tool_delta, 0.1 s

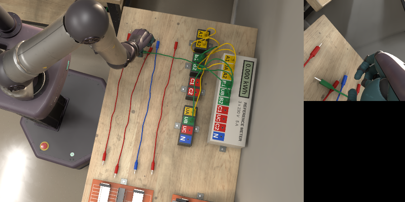R -48 1350 479, 32 95 -4, 24 -3 97, 10, tips 18 30 107, 18 65 108, 6 44 74, -10 40 66, -21 39 60. Base. Camera 1435, -1 98 20, 100 2 0

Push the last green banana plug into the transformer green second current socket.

R520502533503506498501t500499500i500500500m500500499r500500500l500500500 B500500500
